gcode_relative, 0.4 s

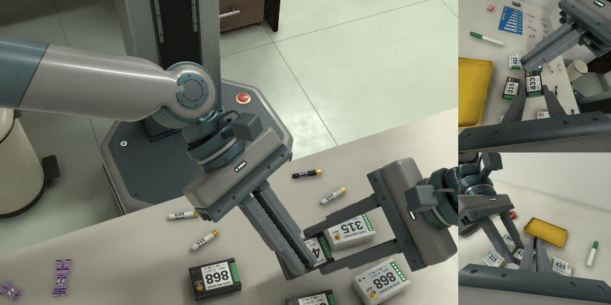R 720 -137 931, 73 28 -62, 29 -95 -8, 7. L 701 -85 883, -32 -60 -73, -93 4 37, 44. Camera 952 -348 1582, -53 25 -81, 44 90 -1

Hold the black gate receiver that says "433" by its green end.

T1 G91 G1 X-2.0 Y-0.3 Z-5.3 A0.0 B0.0 C0.0 S0.0
T2 G91 G1 X0.0 Y0.0 Z0.0 A0.0 B0.0 C0.0 S34.0
